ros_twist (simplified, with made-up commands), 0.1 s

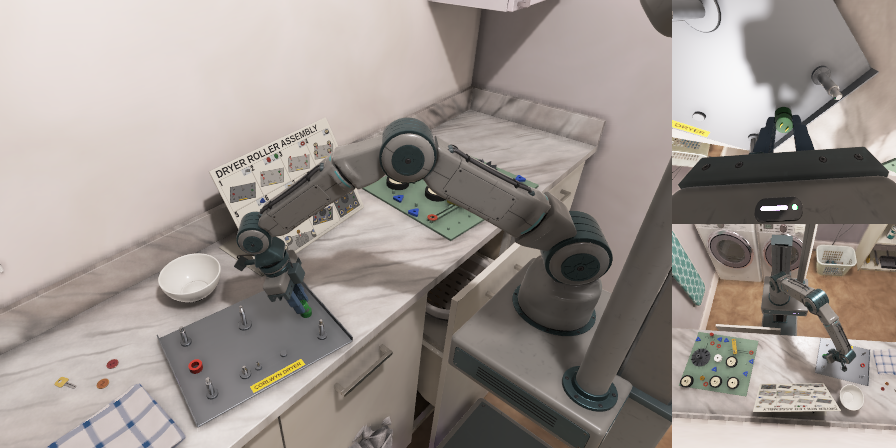R 488 348 42, -23 -25 -94, 57 -81 8, 23. Base. Camera -138 803 821, 60 -55 -59, -70 -72 -4

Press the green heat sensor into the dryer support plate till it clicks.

twist: {linear: {x: -0.007, y: -0.011, z: 0.003}, angular: {x: 0.50, y: -0.47, z: -0.01}}
gripper: {position: 0.000}
cmd_vel: {linear: {x: 0.000, y: 0.000}, angular: {z: 0.00}}
